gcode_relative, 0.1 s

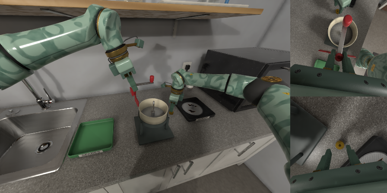R 560 -309 60, 1 2 -100, 77 -64 0, 42. L 495 -64 285, 2 -31 -95, -99 -11 1, 19. Base. Head -15 35. Camera 152 -22 480, 79 -20 -58, -25 -97 0

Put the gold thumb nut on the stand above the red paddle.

T1 G91 G1 X0.5 Y-0.6 Z-2.0
T2 G91 G1 X-1.0 Y-21.6 Z-0.8 A0.2 B-0.2 C-2.4 S0.1
